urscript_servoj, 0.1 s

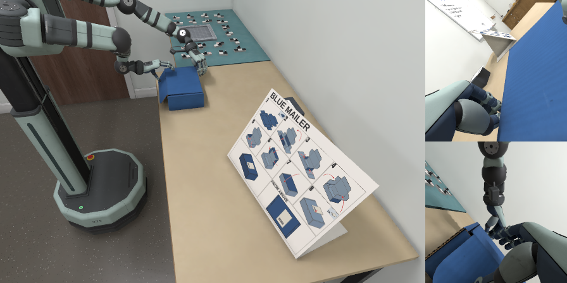R joints 71 -14 56 81 68 90 9, 479 88 861, 62 6 -78, 77 10 63, 76, tips 13 -5 105, 18 83 105, 3 84 105, -11 84 102. L joints 75 12 31 30 -33 -31 -63, 648 89 845, 15 -27 -95, -45 84 -31, 0, tips 10 -38 103, 18 -45 105, 3 -43 106, -10 -42 102. Torso joints 801. Base. Camera 491 -1037 1511, 14 69 -71, 98 -19 1
servoj([1.2383, -0.2395, 0.9796, 1.4158, 1.1915, 1.5700, 0.1526]) # right
rq_move(14) # right
set_thumb([0.013, -0.005, 0.105]) # right
set_index([0.018, 0.083, 0.105]) # right
set_middle([0.003, 0.084, 0.105]) # right
set_ring([-0.011, 0.084, 0.102]) # right
servoj([1.3055, 0.2108, 0.5351, 0.5232, -0.5793, -0.5407, -1.1058]) # left
rq_move(255) # left
set_thumb([0.010, -0.038, 0.103]) # left
set_index([0.018, -0.045, 0.105]) # left
set_middle([0.003, -0.043, 0.106]) # left
set_ring([-0.010, -0.042, 0.102]) # left
set_torso([0.801])
set_base([0.000, 0.000, 0.0000])

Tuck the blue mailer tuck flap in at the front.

servoj([1.2114, -0.2036, 1.0380, 1.4602, 1.2067, 1.5820, 0.1137]) # right
rq_move(61) # right
set_thumb([0.015, 0.010, 0.107]) # right
set_index([0.018, 0.084, 0.105]) # right
set_ring([-0.011, 0.085, 0.102]) # right
servoj([1.3096, 0.2130, 0.5266, 0.5400, -0.5817, -0.5285, -1.1054]) # left
set_thumb([0.013, -0.039, 0.102]) # left
set_index([0.017, -0.043, 0.104]) # left
set_middle([0.003, -0.041, 0.105]) # left
set_base([0.000, 0.000, -0.0003])
